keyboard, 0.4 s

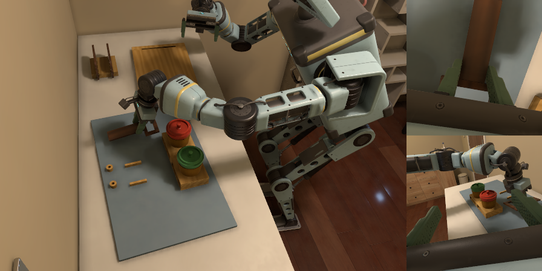R 23 737 1194, -4 7 -100, -100 -7 4, 110. L -185 938 915, -30 95 1, -35 -12 93, 39. Base. Camera 1006, 4 73 68, 100 -5 0

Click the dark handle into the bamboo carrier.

L> d18 r61 s18 i22 q18 l12 x10
